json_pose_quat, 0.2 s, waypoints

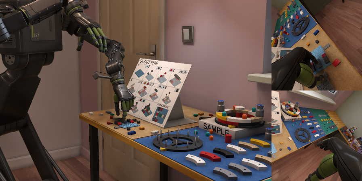R 492 -165 347, 0 0 -100, 100 0 0, 96, tips 15 -12 123, 21 106 124, 4 106 125, -13 107 122, -28 104 102. L 482 64 37, -8 5 -100, -86 49 10, 23, tips 15 -21 124, 15 -73 125, 7 -44 73, -10 -39 64, -22 -40 58. Base. Camera 1265 -1253 416, -47 87 -17, 88 47 -1
{"right": {"position": [0.492, -0.165, 0.347], "rotation": [0.001, -0.707, -0.707, 0.000], "gripper": 0.096, "thumb": [0.015, -0.012, 0.123], "index": [0.021, 0.106, 0.124], "middle": [0.004, 0.106, 0.125], "ring": [-0.013, 0.107, 0.122], "little": [-0.028, 0.104, 0.102]}, "left": {"position": [0.482, 0.064, 0.037], "rotation": [0.021, 0.501, -0.864, -0.044], "gripper": 0.023, "thumb": [0.015, -0.021, 0.124], "index": [0.015, -0.073, 0.125], "middle": [0.007, -0.044, 0.073], "ring": [-0.010, -0.039, 0.064], "little": [-0.022, -0.040, 0.058]}, "base": [0.000, 0.000, 0.000]}

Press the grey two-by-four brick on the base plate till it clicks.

{"right": {"position": [0.492, -0.166, 0.347]}, "left": {"position": [0.482, 0.064, 0.035], "rotation": [0.019, 0.501, -0.864, -0.047], "thumb": [0.014, -0.021, 0.124], "middle": [0.007, -0.044, 0.074], "ring": [-0.010, -0.040, 0.066]}}
